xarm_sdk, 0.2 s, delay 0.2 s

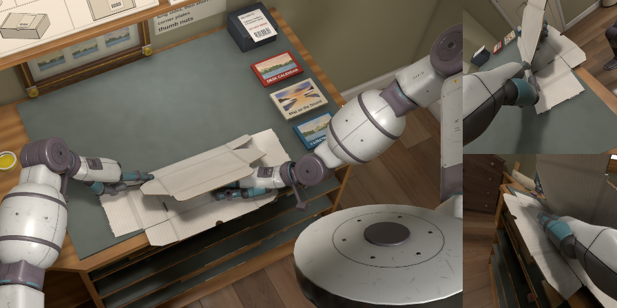R 583 -65 784, 9 29 -95, 66 70 28, 36, tips 72 128 92, 38 177 119, 5 191 124. L 721 262 861, 1 8 -100, 3 100 8, 0, tips 37 -102 107, 32 -178 119, 7 -50 80. Base. Camera -50 345 2261, 45 -26 -85, -46 -89 3
right.set_servo_cartesian([583.4, -64.6, 783.6, 163.8, -7.1, 138.9])
right.set_gripper_position(255)
right.move_thumb(72.1, 127.8, 91.9)
right.move_index(37.5, 176.9, 119.4)
right.move_middle(5.4, 190.8, 124.2)
left.set_servo_cartesian([721.2, 262.4, 860.9, 175.6, 0.4, 178.3])
left.set_gripper_position(0)
left.move_thumb(36.9, -102.4, 107.1)
left.move_index(32.2, -177.5, 118.7)
left.move_middle(7.4, -50.1, 80.1)
base.move(0.0, 0.0, 0.0)

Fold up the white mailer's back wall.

right.set_servo_cartesian([582.9, -65.5, 774.5, 168.0, -8.0, 138.7])
right.set_gripper_position(149)
right.move_thumb(72.7, 127.5, 91.9)
right.move_index(37.4, 177.0, 119.5)
right.move_middle(4.1, 176.3, 138.8)
left.set_servo_cartesian([715.2, 256.8, 826.6, 172.3, 0.2, 176.7])
left.move_thumb(36.3, -102.3, 107.7)
left.move_index(43.6, -172.1, 125.2)
left.move_middle(7.4, -49.6, 80.5)
base.move(-0.1, -0.1, 0.0)
